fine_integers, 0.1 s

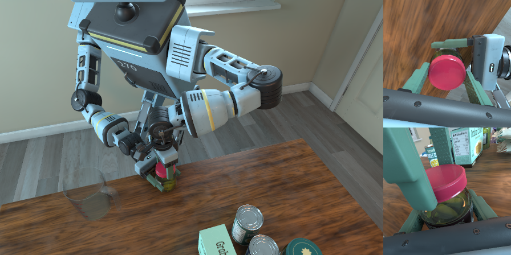R 417 346 42, 21 96 -20, 98 -21 0, 73. L 415 330 102, -1 -1 -100, -50 -87 1, 65. Camera 825 647 777, -64 -34 -69, -48 88 1
41699,34611,4197,-15268,-12264,-12467,7328,41503,32959,10164,30250,-8129,-58,6536

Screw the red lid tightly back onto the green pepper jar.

41737,34577,4219,-15262,-12254,-12449,6335,41511,32948,10164,31072,-4349,-145,5572
